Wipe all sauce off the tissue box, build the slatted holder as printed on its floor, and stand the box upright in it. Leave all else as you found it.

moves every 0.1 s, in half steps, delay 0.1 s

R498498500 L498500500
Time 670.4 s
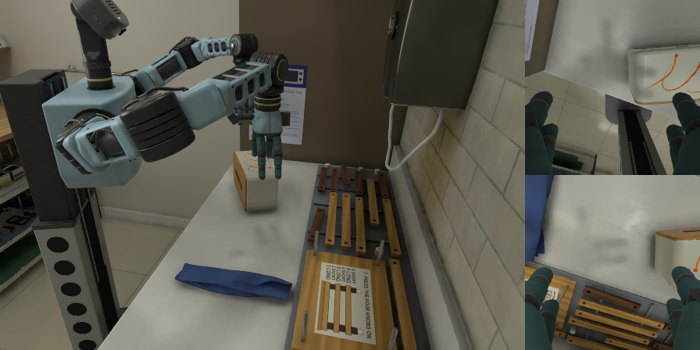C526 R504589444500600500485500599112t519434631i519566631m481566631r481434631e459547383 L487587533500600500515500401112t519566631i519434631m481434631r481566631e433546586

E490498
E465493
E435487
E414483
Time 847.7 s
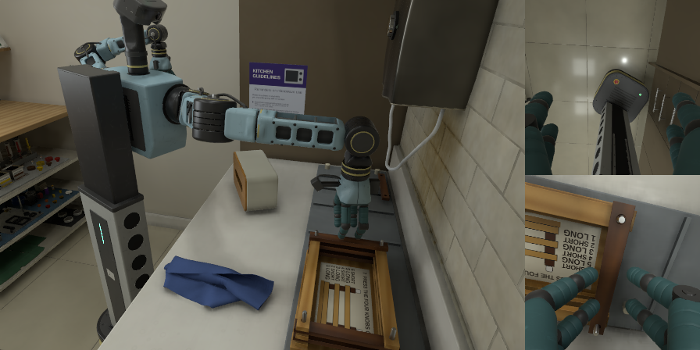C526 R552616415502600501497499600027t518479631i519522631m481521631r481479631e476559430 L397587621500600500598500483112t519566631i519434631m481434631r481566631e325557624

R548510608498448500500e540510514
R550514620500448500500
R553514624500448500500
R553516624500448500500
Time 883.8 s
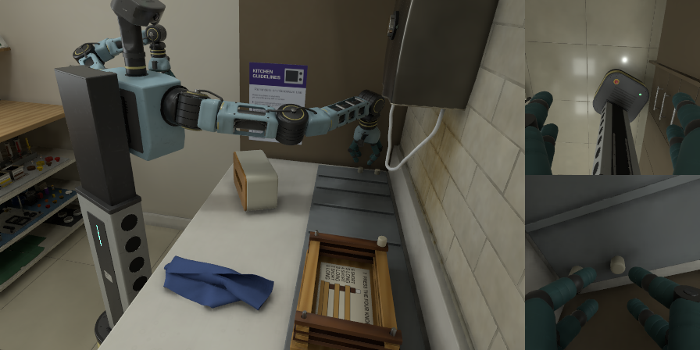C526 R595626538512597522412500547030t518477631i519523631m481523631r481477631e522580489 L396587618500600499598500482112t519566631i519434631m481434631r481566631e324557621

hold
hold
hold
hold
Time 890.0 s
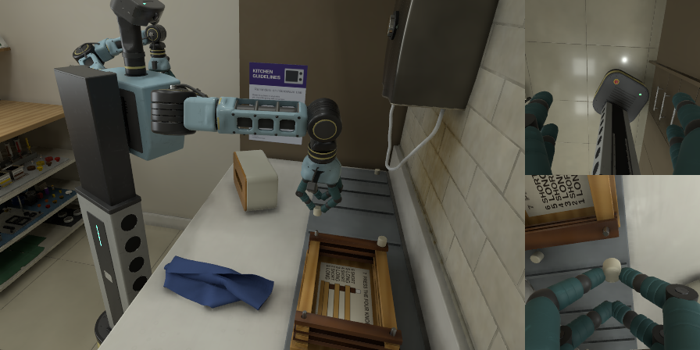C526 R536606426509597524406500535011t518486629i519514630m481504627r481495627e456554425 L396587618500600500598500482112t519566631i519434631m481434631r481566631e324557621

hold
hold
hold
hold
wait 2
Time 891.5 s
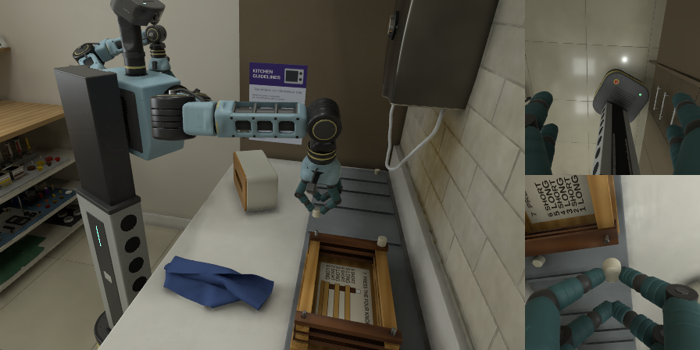C526 R535605424508597523406500535011t518486629i519514630m481504627r481495627e455556424 L396588617500600499598500482112t519566631i519434631m481434631r481566631e324557620

B462481501
B454477501
B448474501
B445472502
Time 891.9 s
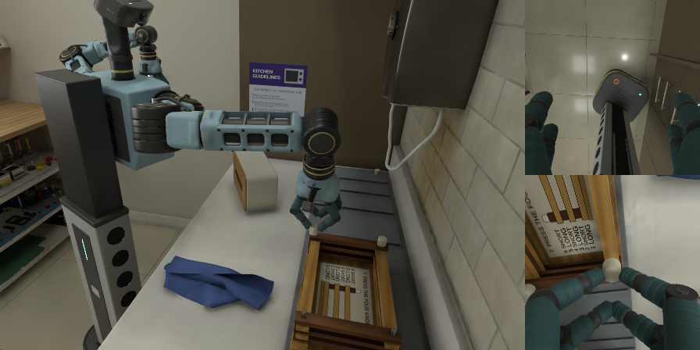C526 R531606404509597524406500535011t518486629i519514630m481504627r481495627e452556407 L391587597500600500598500482112t519566631i519434631m481434631r481566631e320557603

R500500502 B444471502
B445472501
B449475501
B456478501
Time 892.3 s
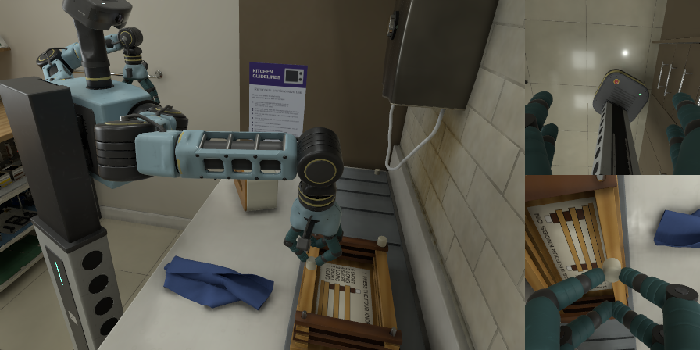C526 R526606377508597524406500534011t518486629i519514630m481504627r481495627e447556381 L385587570500600500599500483112t519566631i519434631m481434631r481566631e314557576

B464482501
B474487501
B485492501
hold
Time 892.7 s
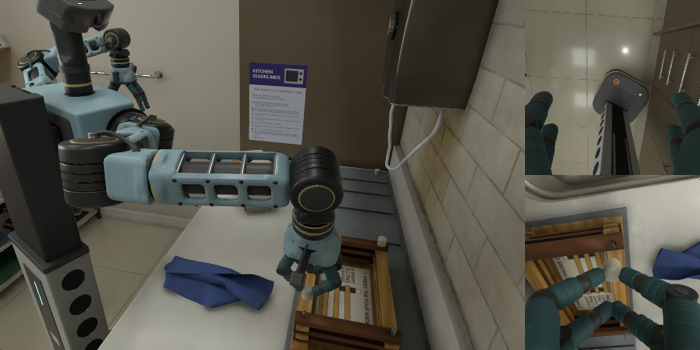C526 R523606362508597524406500534011t518486629i519514630m481504627r481495627e443556363 L381587554500600500599500483112t519566631i519434631m481434631r481566631e310557558

hold
hold
hold
hold
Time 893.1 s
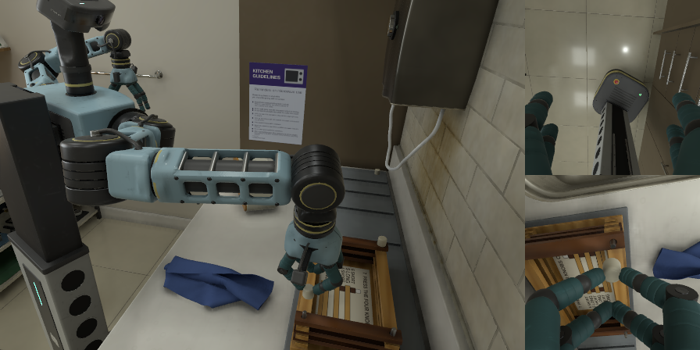C526 R523606363508597524406500534011t518486629i519514630m481504627r481495627e443556362 L382588555500600499599500483112t519566631i519434631m481434631r481566631e310557557

R494498491e498508498
R492498489e495516497
R492496491e493522495
Re495514497
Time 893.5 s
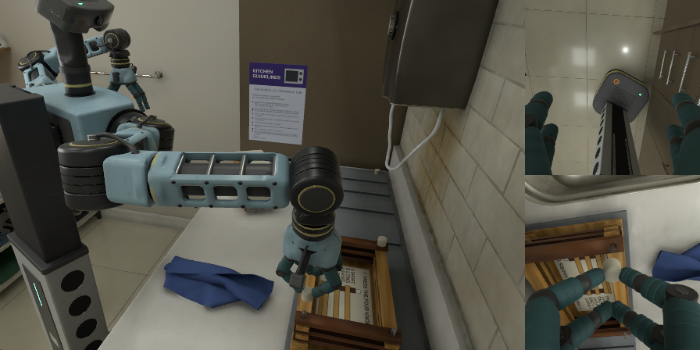C526 R523606361508597524406500534011t518486629i519514630m481504627r481495627e443557361 L382587554500600500599500483112t519566631i519434631m481434631r481566631e310557557

Ri500459468
hold
R498500500498502500500
hold
hold
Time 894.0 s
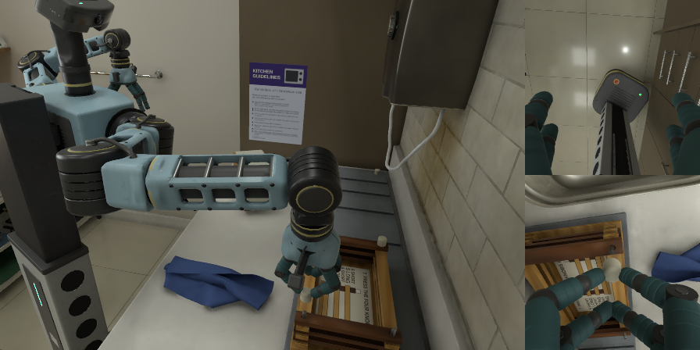C526 R522605361508597524406500534011t518486629i519514630m481504627r481495627e443559361 L382587554500600500599500483112t519566631i519434631m481434631r481566631e310557557

R498498500500500500500
R500506502
R501522504
R501534506
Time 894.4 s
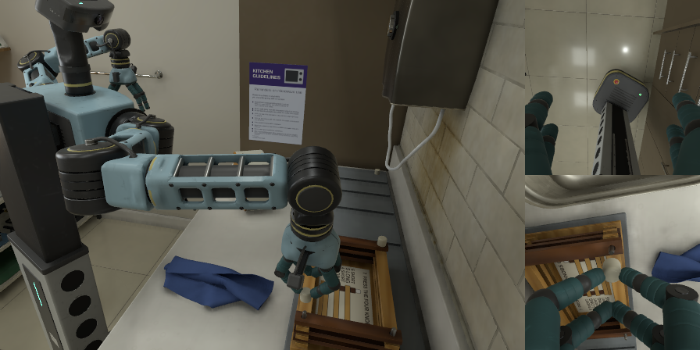C526 R522606361508597523406500535011t518486629i519514630m481504627r481495627e443559361 L382587554500600500599500483112t519566631i519434631m481434631r481566631e310557557

R501538504
R501534504
R500530502
R498524502
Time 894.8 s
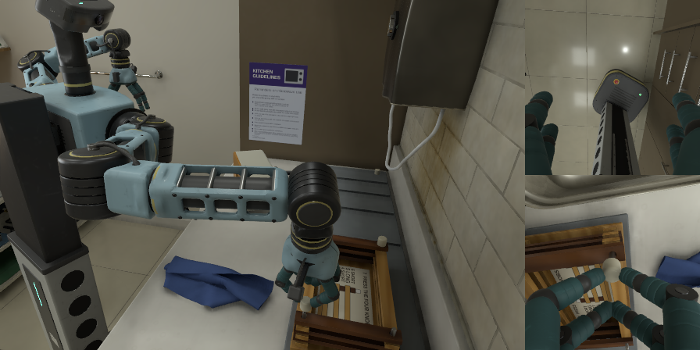C526 R523612362508597523406500535011t518486629i519514630m481504627r481495627e443561361 L382587554500600500599500483112t519566631i519434631m481434631r481566631e310557557

R498520500
R498514500
hold
hold
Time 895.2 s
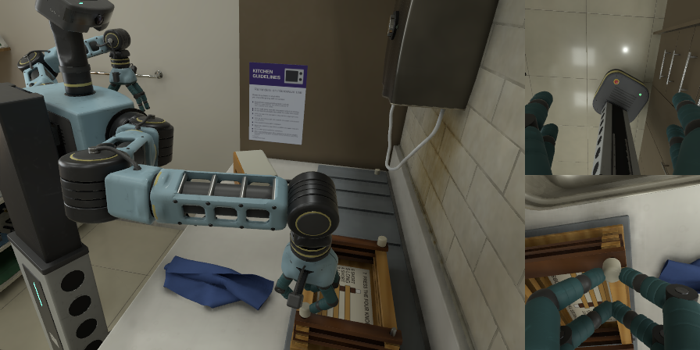C526 R523615362508597523406500534011t518486629i519514630m481504627r481495627e443562361 L382587554500600500599500483112t519566631i519434631m481434631r481566631e310557557

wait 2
Rt500528484i500457463m500466470r500534471
Rt500529484i500456462
R500506500r500535470
R502516500m500465470
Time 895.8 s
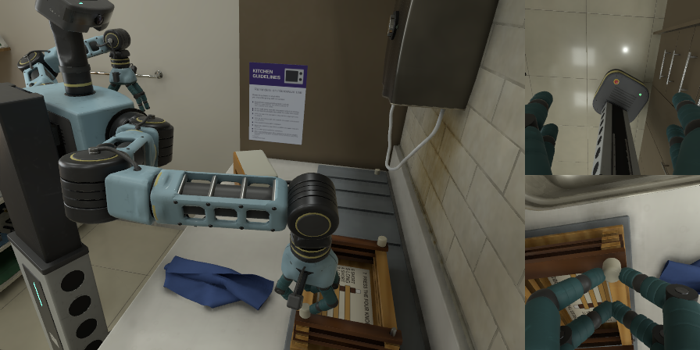C526 R523615362508597523406500535011t518486629i519513629m481504627r481495627e443562361 L382587554500600500599500483112t519566631i519434631m481434631r481566631e310557557

R506526499
R508532498
R508536498
Rt500531481i500458466
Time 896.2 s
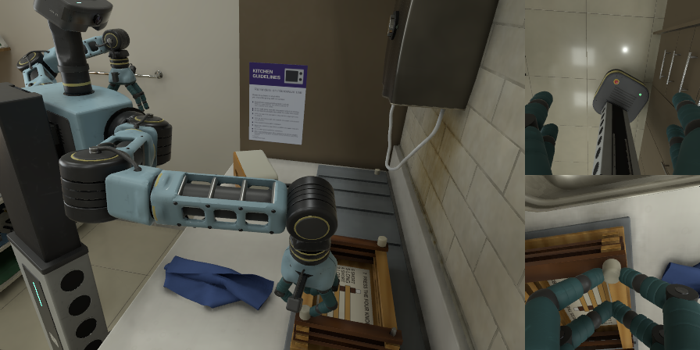C526 R523617362509597523406500535011t518486629i519513629m481504627r481495627e443562360 L381588555500600499599500483112t519566631i519434631m481434631r481566631e310557557

hold
hold
hold
hold
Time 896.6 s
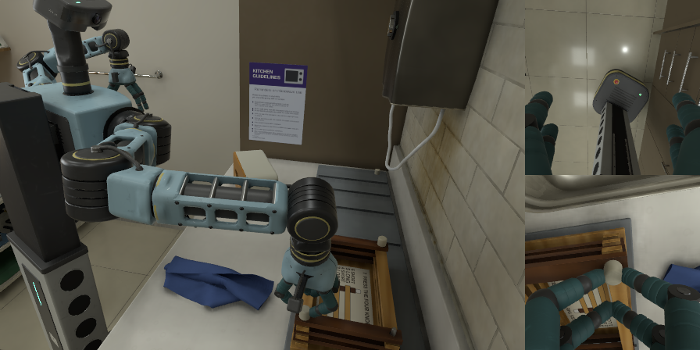C526 R523618362508597522406500535011t518487628i519514629m481504627r481495627e444562361 L381588555500600499599500483112t519566631i519434631m481434631r481566631e310557557

R502516500
R500506500
R498500500e487508499
R496494501t501522488i500464477m500472478r500528479
R494494501t500508497i500486494m500489494r500511494
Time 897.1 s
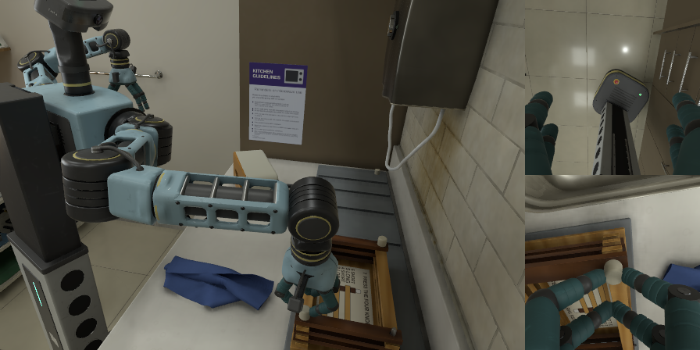C526 R523617361508597522406500535011t518487628i519515629m481504627r481495627e443562361 L381587555500600500599500483112t519566631i519434631m481434631r481566631e310557557

Rt500499500i500501500m500501500r500499500
Rt500497500i500503500m500503500r500497500
hold
hold
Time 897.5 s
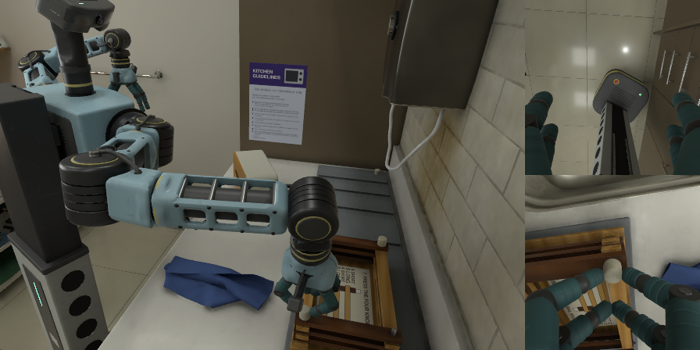C526 R523617362508597523406500534016t518484629i519517630m481506628r481492628e442563360 L382587554500600500599500483112t519566631i519434631m481434631r481566631e310557557

R499498504i500499500
R509488523500502500500
R518480545500506500500t499502499
R532478577500514498500
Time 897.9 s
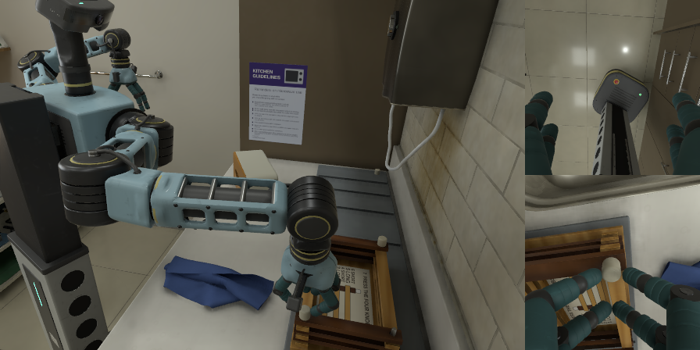C526 R523616362508597523406500535018t518483629i519517629m481507627r481491627e443563360 L382587554500600500599500483112t519566631i519434631m481434631r481566631e310557557

R544484601500520498500t500500501i500502501m500508502r500493502
R553488618500522500500t501497502i500503501m500511503r500491503e546488507
R559490625502522500500t501496502i500503501m500511503r500490503e557492509
R561490628502520500500t500497502i500503501r500493502e568492512
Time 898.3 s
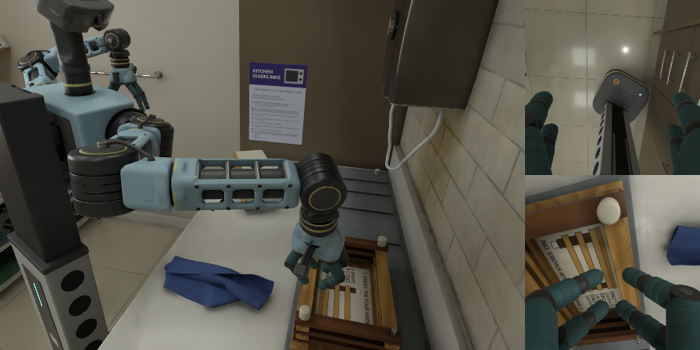C526 R529613376511597522410500543018t518483629i519518630m481513629r481487629e447560361 L382587555500600500599500483112t519566631i519434631m481434631r481566631e310557557

R561488628502520500500t500498501m500504501e575492517
R561488628502520500500m500503501r500497501e583492524
R561488628502520498500t500499500e586494529
R563488628502520498500e593504536
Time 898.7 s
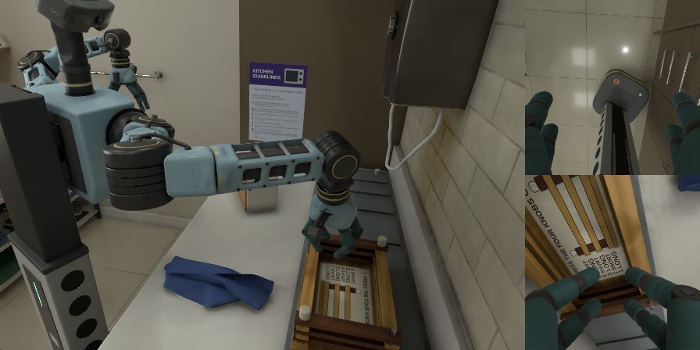C526 R540612397513597521415500553024t518480631i519520631m481520631r481480631e459558364 L382587555500600500599500483112t519566631i519434631m481434631r481566631e310557557

R563490626502520498500
R572498620502522500500
R584510607502524500500t500499500i500502500m500502500r500498500
R596530578500524498500
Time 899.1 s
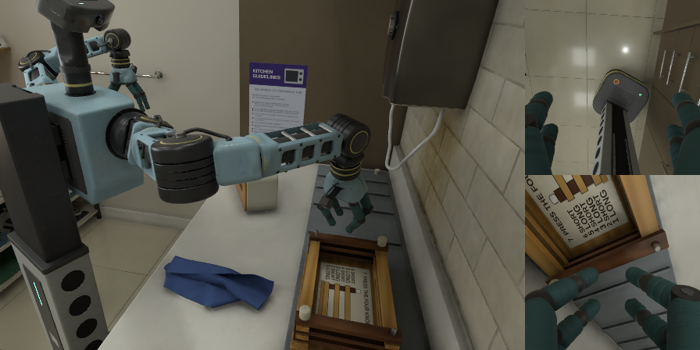C526 R550610417515597519422500562025t518479631i519520631m481521631r481479631e474559370 L382587555500600500599500483112t519566631i519434631m481434631r481566631e310557557

R606548547500522498500t500498500i500502500m500502500r500498500
R605562513500520498500
R598566490502518498500i500501500m500501500r500499500
R578558480500514498500i500501500
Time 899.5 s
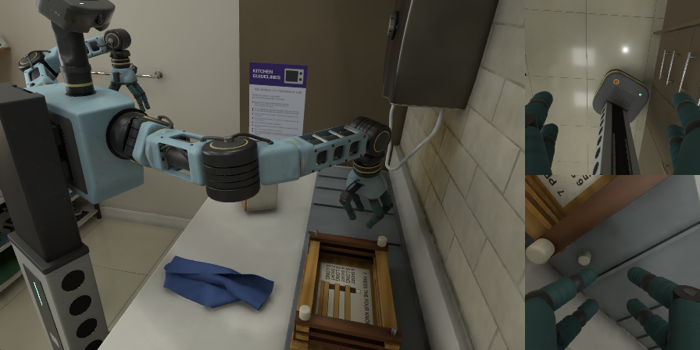C526 R567617427517597517430499571029t518477631i519522631m481523631r481477631e490565381 L382587555500600500599500483112t519566631i519434631m481434631r481566631e310557557

R557544478499512496500
R533526483
hold
hold
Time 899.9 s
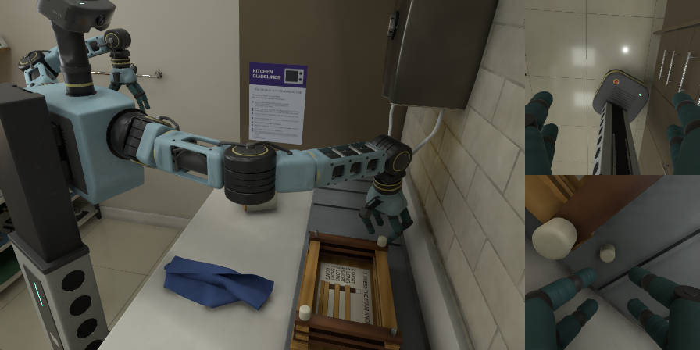C526 R578625425518597516435499576030t518477631i519523631m481523631r481477631e496570388 L382587555500600500599500483112t519566631i519434631m481434631r481566631e310557557

hold
hold
hold
R498512498
R498526500
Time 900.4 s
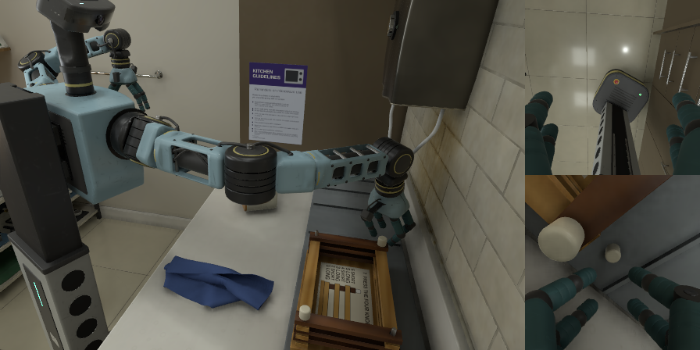C526 R579625424519597516436500577030t518477631i519523631m481523631r481477631e496570388 L382587555500600500599500483112t519566631i519434631m481434631r481566631e310557557

R498534500
R498534500
R498530498
R498526498
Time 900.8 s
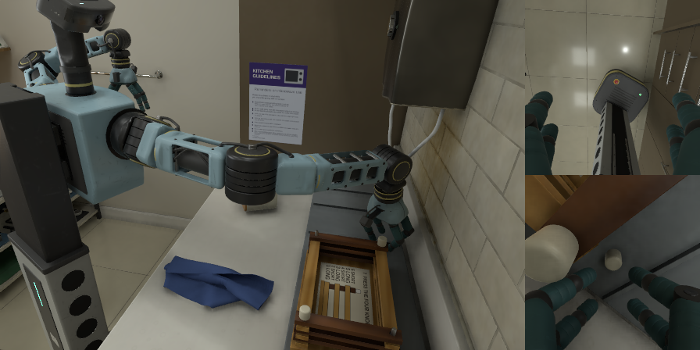C526 R579630424519597516436500577030t518477631i519523631m481523631r481477631e496570389 L382587555500600500599500483112t519566631i519434631m481434631r481566631e310557557

R496518499
hold
hold
Rt500505500i500494500m500494500r500506500
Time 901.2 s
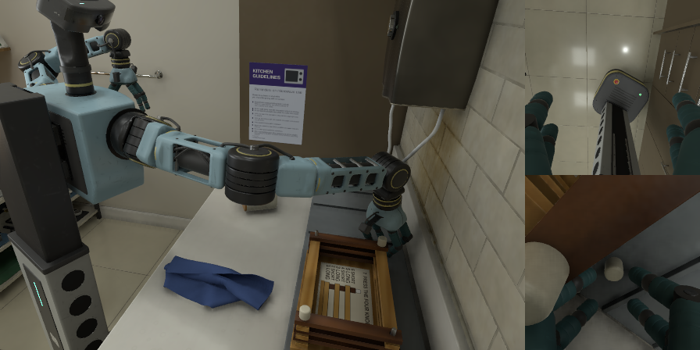C526 R579634424519597516436500577030t518477631i519523631m481523631r481477631e497571389 L382587555500600500599500483112t519566631i519434631m481434631r481566631e310557557

R498498500t500504500i500495499m500495499r500505499
Rt500514496i500478492m500478492r500522492
Rt500504500i500495500m500495500r500505500
Rt500498501i500503501m500498501r500502501
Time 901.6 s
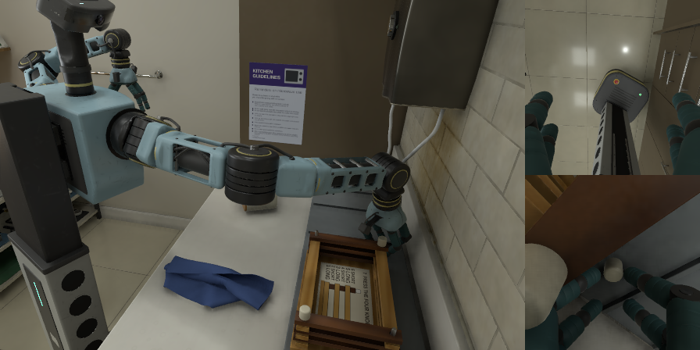C526 R579634424519597516436500577016t518483630i519516630m481515630r481485630e497571389 L382587555500600500599500483112t519566631i519434631m481434631r481566631e310557557

Rt500504499i500493498m500497500r500502500
Rt500518492i500472486m500476487r500524487
Rt500531482i500458469m500461470r500539470
Rt500532480i500457466m500465470r500535470
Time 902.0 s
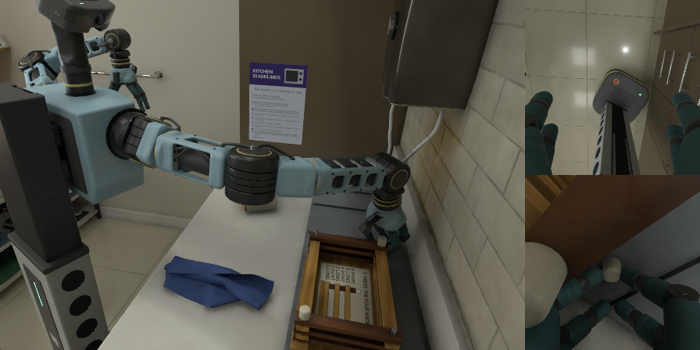C526 R579634424519597516436500577013t518484630i519514630m481506628r481494627e497571389 L382587555500600500599500483112t519566631i519434631m481434631r481566631e310557557

Rt500530482i500458468m500467472r500533472
Rt500529483m500468473r500532473
Rt500528484i500459469m500468474r500532474
hold
hold
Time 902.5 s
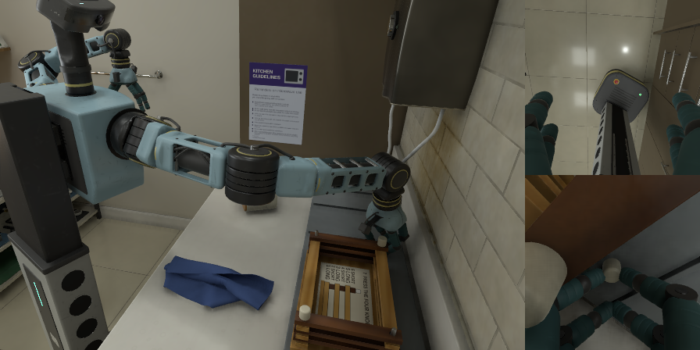C526 R579634424519597516436500577011t518486629i519513630m481505627r481495627e497571389 L382587555500600500599500483112t519566631i519434631m481434631r481566631e310557557

R501472494i500460470m500469475r500531475
R503444487
R506414472t501527485
R506396458
R502386440
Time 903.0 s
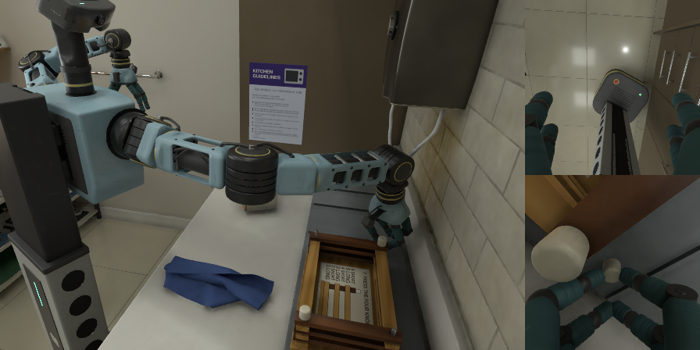C526 R580627422519597516436500577011t518486629i519513630m481505627r481495627e496570389 L382587555500600500599500483112t519566631i519434631m481434631r481566631e310557557

R494386424
R484406403
R472432383e472484465
R461462371
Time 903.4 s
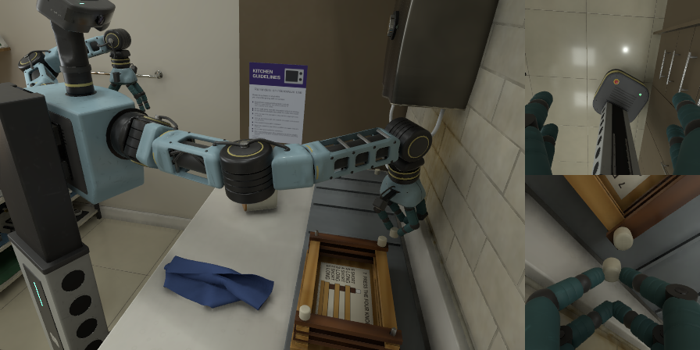C526 R580610411519597516436500577011t519486629i519513630m481505627r481495627e495567387 L382587555500600500599500483112t519566631i519434631m481434631r481566631e310557557

R454486365
R449498362
R449504362500500502500
R447502362
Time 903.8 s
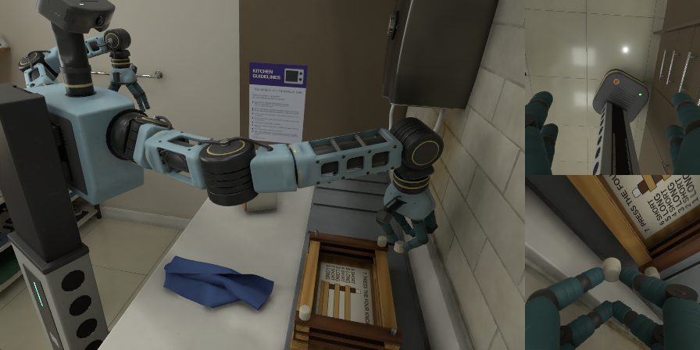C526 R574606390520597516436500577011t519486629i519513630m481505627r481495627e487564379 L382587555500600500599500483112t519566631i519434631m481434631r481566631e310558557

R447502364
R450496365
R451492373498500500500e485500487
R460490394e491506494
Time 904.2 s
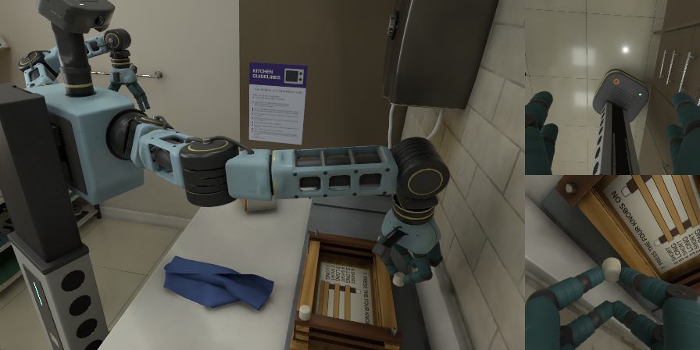C526 R566607368519597517436499576011t519486629i519513630m481505627r481495627e481562374 L382587555500600500599500483112t519566631i519434631m481434631r481566631e310558557

R467492421e502502498
R480494453
R489496478
hold
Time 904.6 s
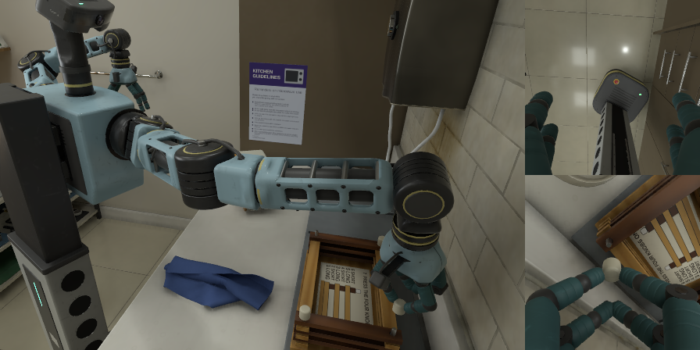C526 R561605353519597516436500576011t519486629i519513630m481505627r481495627e480563373 L382587554500600500599500483112t519566631i519434631m481434631r481566631e310557557

hold
hold
R498514500
R498528500
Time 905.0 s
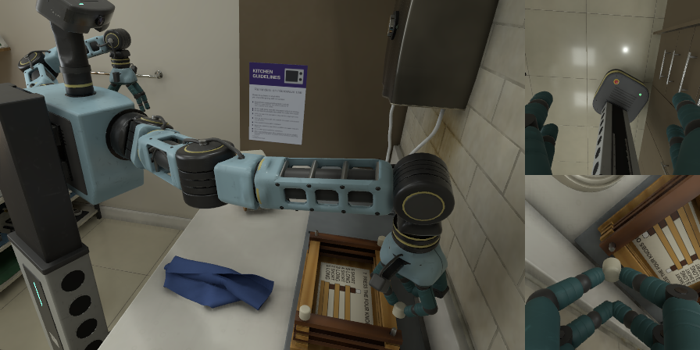C526 R560605352519597516436500577011t519486629i519513630m481505627r481495627e480562373 L382587555500600500599500483112t519566631i519434631m481434631r481566631e310557557

R498538500
R496538501
R496532501
R496526501
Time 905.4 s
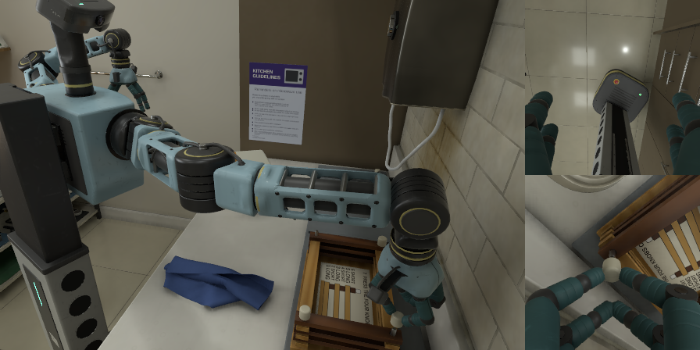C526 R560611353519597516436500576011t519486629i519513630m481505627r481495627e479564373 L382587554500600500599500483112t519566631i519434631m481434631r481566631e310557557

R496520499
R498516500
R498510500i501459469
hold
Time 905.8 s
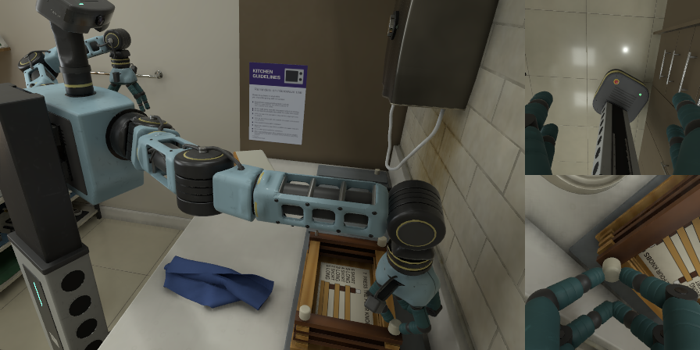C526 R560615352519597516436500577011t519486629i519513630m481505627r481495627e479565372 L382587554500600500599500483112t519566631i519434631m481434631r481566631e310557557

hold
hold
hold
hold
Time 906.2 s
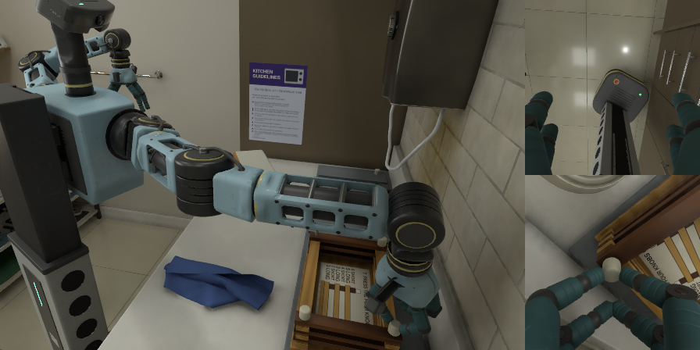C526 R560616352519597516436500577011t519486629i519513630m481505627r481495627e479565372 L382587555500600500599500483112t519566631i519434631m481434631r481566631e310557557

Rt499529483i501457464m500466471r500534471
Rt499530482i501456463m500466470r500534470
R498504500i501456463
R502516500i501456463
R504526499i501456463
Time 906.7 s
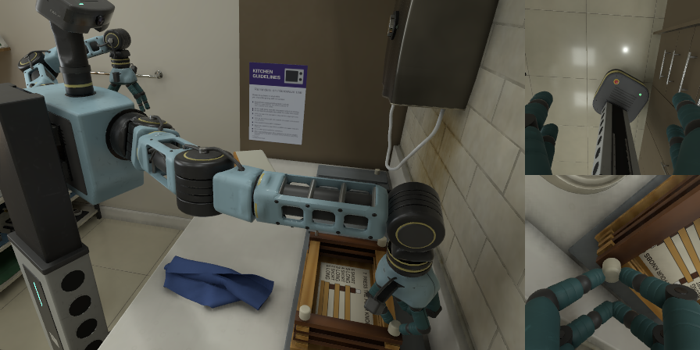C526 R560616352519597516436500577011t518486629i519513630m481505627r481495627e479565372 L382587555500600500599500483112t519566631i519434631m481434631r481566631e310557557

R506530499
R508532498
R508532498t501531481i500457466
R509530496
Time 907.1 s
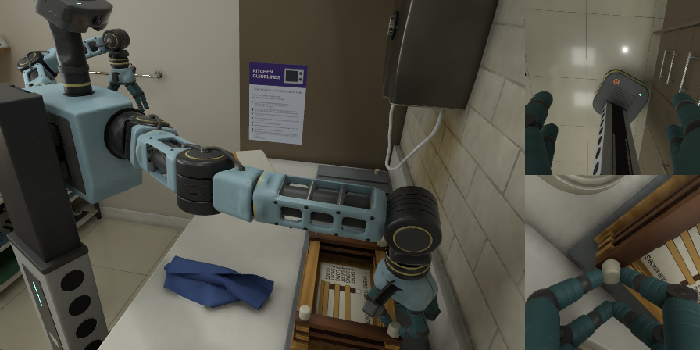C526 R560617353519597515436500577011t517485629i519513629m481505627r481495627e480566373 L381588555500600499599500483112t519566631i519434631m481434631r481566631e310557557

R509528496
hold
hold
R505516497
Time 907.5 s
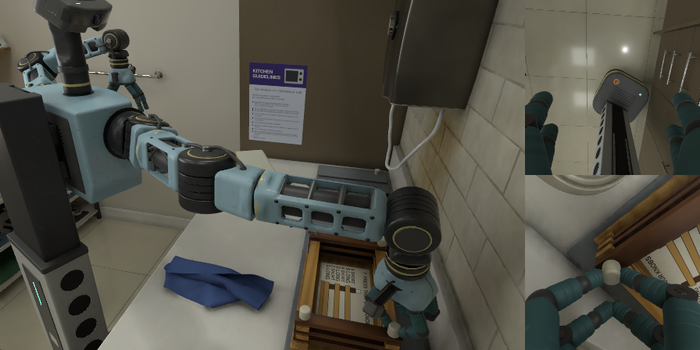C526 R560618353519597515436501577011t518486629i519513629m481505627r481495627e481566373 L381588555500600499599500483112t519566631i519434631m481434631r481566631e310557557

R502506498
R500500498
R498494498t501524488i500465477m500472479r500528479
Rt500509497i500486494m500489494r500511494
